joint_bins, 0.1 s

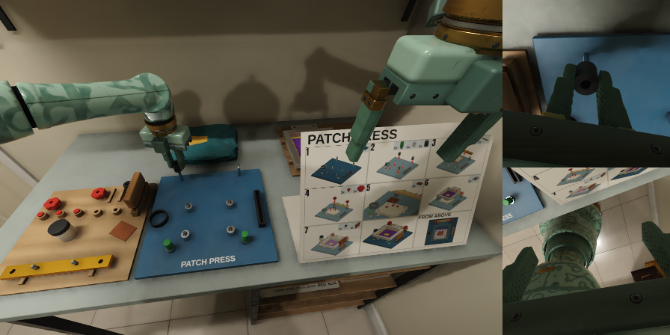R joints 141 47 -97 118 -96 120 -149, 374 -187 325, 0 -1 -100, 1 -100 1, 110. L joints 108 33 -109 77 127 -92 62, 590 226 86, 0 1 -100, -12 -99 -1, 23. Torso joints 272. Base. Camera 175 2 489, 71 1 -71, 2 -100 0

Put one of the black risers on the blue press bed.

128 128 128 128 128 128 128 255 127 128 128 128 127 129 128 39 128 128 128 128
